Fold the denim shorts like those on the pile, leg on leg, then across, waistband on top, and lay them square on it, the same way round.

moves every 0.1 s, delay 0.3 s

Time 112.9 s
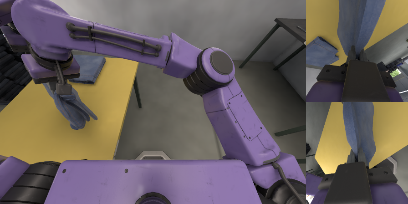C559 R420569302442582498559543568012e532547294 L391569327457588482441457432014e384530255 E500558

B575500503
B572500503
B570500503
B567500502
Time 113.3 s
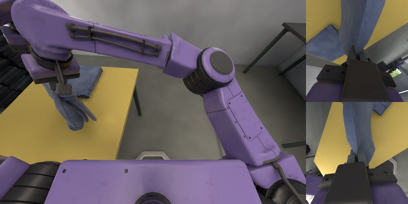C559 R420569302442582498559543568012e532547298 L391569327457588482441457432014e384530259 E500558

B563500502
B558500502
B553500502
B548500502
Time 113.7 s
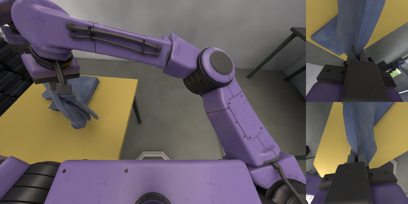C559 R420569302442582498559543568012e532547295 L391569326457588481441457432014e384530256 E500558

B542500501
B535500501
B528500501
B522500501
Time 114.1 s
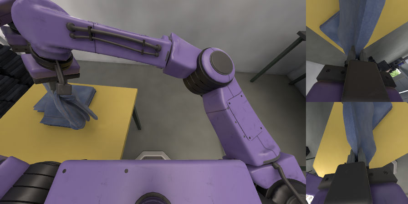C559 R420569302442582498559543568012e532547296 L391569326457588481441457432014e384530257 E500558

B515500500
B507500500
hold
hold
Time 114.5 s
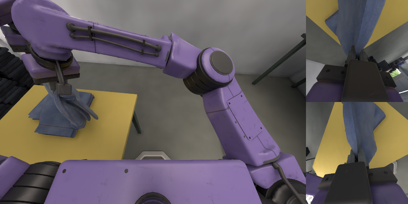C559 R420569302442582498559543568012e532547297 L391569326457588481441457432014e384530258 E500558

hold
hold
hold
hold
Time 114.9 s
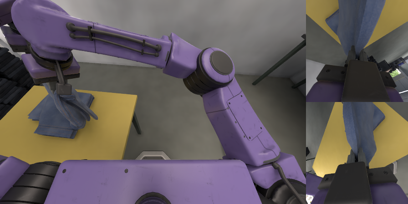C559 R420569302442582498559543568012e532547299 L391568327457588482441457432014e384530260 E500558

hold
R501499499500500500500
hold
hold
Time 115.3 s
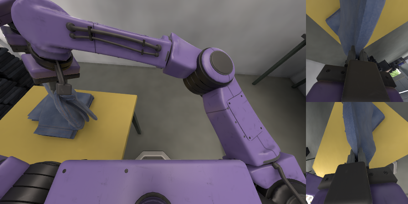C559 R420569302442582498559543568012e532547298 L391569326457588481441457432014e384530259 E500558

hold
hold
R501499499
hold
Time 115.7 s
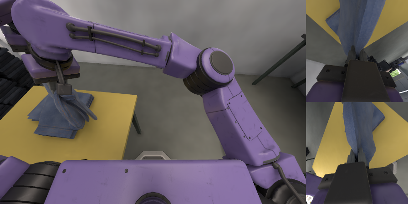C559 R420569302442582498559543569012e532547298 L391569327457588482441457432014e384530259 E500558

hold
hold
hold
hold
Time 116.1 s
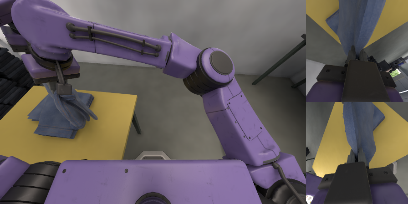C559 R420569302442582498559543569012e532547298 L391569327457588481441457432014e384530259 E500558

hold
hold
hold
hold
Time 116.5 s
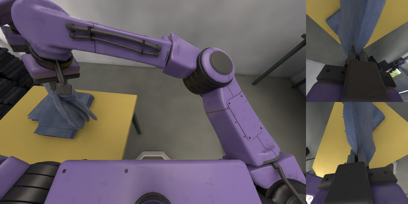C559 R420569302442582498559543569012e532547298 L391569327457588481441457432014e384530259 E500558

hold
hold
hold
hold
hold
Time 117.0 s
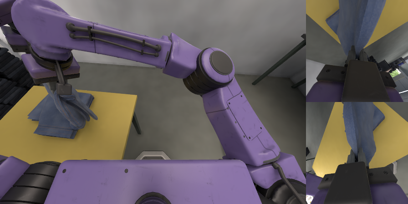C559 R420569302442582498559543569012e532547298 L391569327457588481441457432014e384530259 E500558

hold
hold
hold
hold
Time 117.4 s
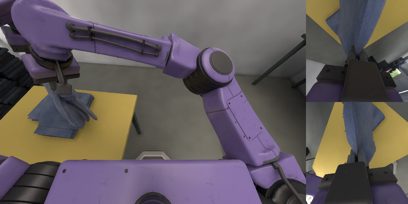C559 R420569302442582498559543569012e532547298 L391569327457588481441457432014e384530259 E500558

hold
hold
hold
hold
hold
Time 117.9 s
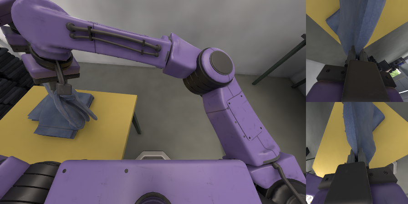C559 R420569302442582498559543569012e532547298 L391569327457588481441457432014e384530259 E500558

hold
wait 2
B509500500
B523500500
B538500500
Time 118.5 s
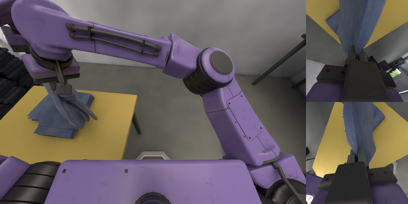C559 R420569302442582498559543569012e532547298 L391569327457588481441457432014e384530259 E500558

L500503506 B545500501
B543500501
B531500501
B514500501
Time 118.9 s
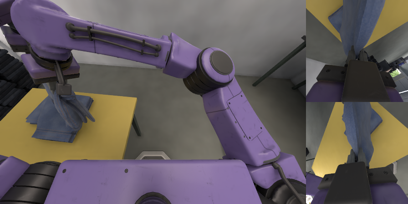C559 R419568302442582499559543569012e532547300 L391568327457588482441457432014e384530261 E500558

B504500508
B503500520
R500499497 B507500535
L498502503 B511501547
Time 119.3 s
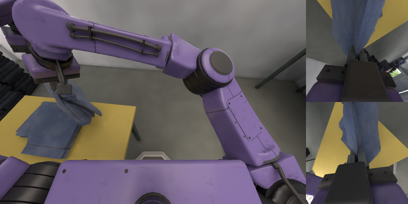C559 R420569302442582497559544568012e532547296 L391569326457588481441456432014e384530257 E500558

L497501502 B515501558
R499500499 B517501567
B518501574
L500499498 B518501578
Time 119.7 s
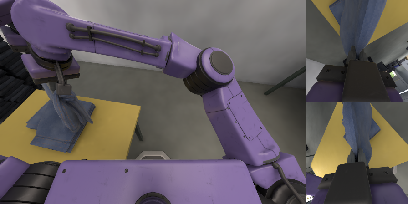C559 R419569302442582498559543569012e530547300 L391568327456588482441457432014e383530258 E500558

R500499499 B519501579
B518501577
B518501573
B516501567
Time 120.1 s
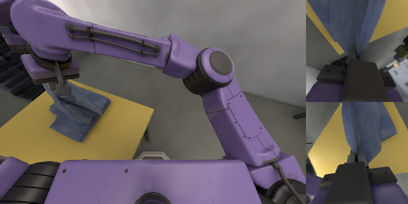C559 R419569302442582498559543568012e532547298 L391568326457588482441457432014e384530259 E500558

B514501558
B511501546
L502499500 B508501533
B505500519
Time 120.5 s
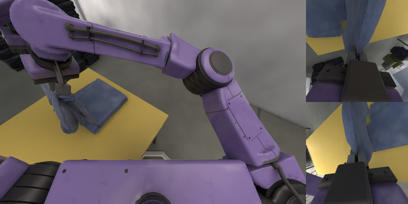C559 R419569302442582498559543568012e530546299 L391569326457588481441457432014e383530257 E500558

R503499500
L502498501
R503498500 L502498501
hold
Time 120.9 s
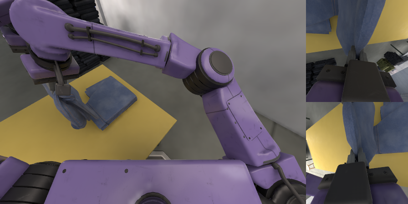C559 R419569302443582498559543568012e532546298 L391569326457588482441457432014e384530259 E500558

hold
hold
hold
hold
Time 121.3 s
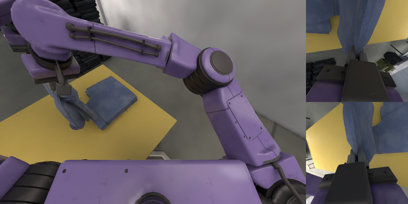C559 R420569302442582498559543568012e532546298 L391569326457588481441457432014e384530259 E500558

hold
hold
hold
hold
